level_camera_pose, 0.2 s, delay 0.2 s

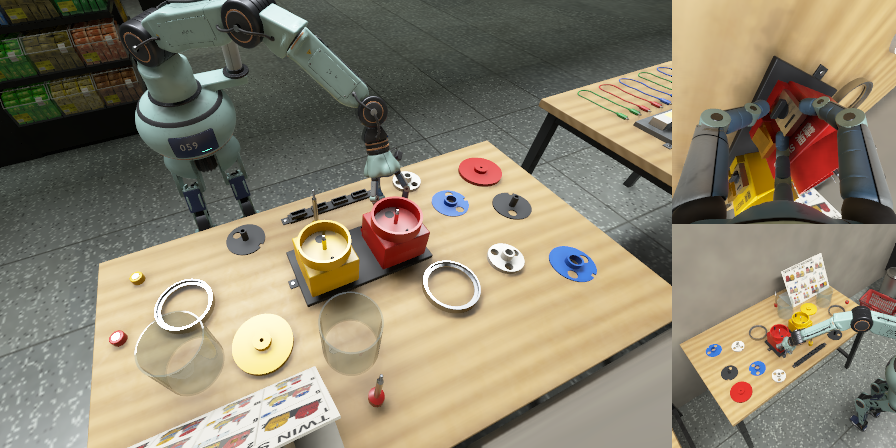R 124 649 621, 21 86 -46, 34 -50 -79, 41, tips 0 -27 147, 26 13 147, -26 13 147. Base. Camera 718, -2 76 65, 100 3 0
R531662405521586454534450421041t500500500i500500500m500500500 B500500500

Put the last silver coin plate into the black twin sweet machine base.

R531663405520586454534450421054t500493500i499510499m501513500
